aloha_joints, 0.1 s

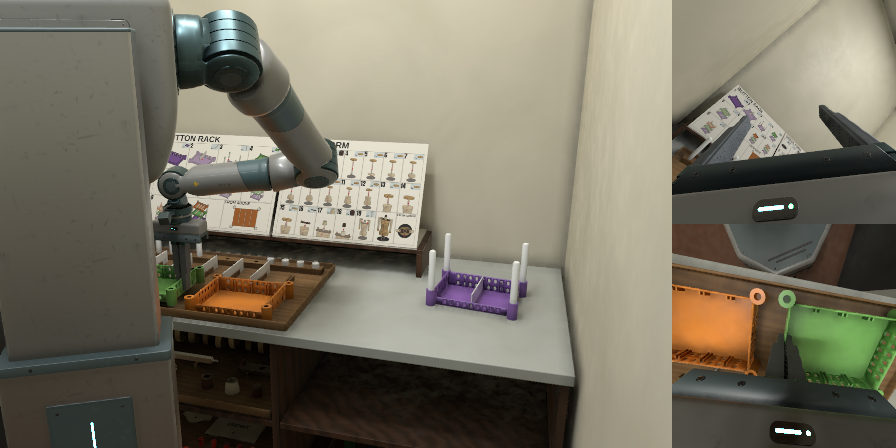R joints 48 33 -85 109 -129 85 104, 459 -128 44, 0 0 -100, 47 88 0, 2. L joints -8 21 -24 121 -19 9 93, 525 68 347, 74 -56 37, -57 -25 78, 128. Torso joints 831. Base. Camera -1023 -166 624, 93 -22 -28, -23 -97 0
[-0.148, 0.361, -0.413, 2.118, -0.325, 0.157, 1.621, 1.00, 0.837, 0.573, -1.475, 1.900, -2.253, 1.481, 1.824, 0.02, 0.831, 0.000, 0.000, 0.000]

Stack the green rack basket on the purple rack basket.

[-0.148, 0.361, -0.414, 2.119, -0.326, 0.156, 1.621, 1.00, 0.878, 0.643, -1.459, 2.014, -2.200, 1.525, 1.847, 0.00, 0.831, 0.000, 0.000, 0.000]
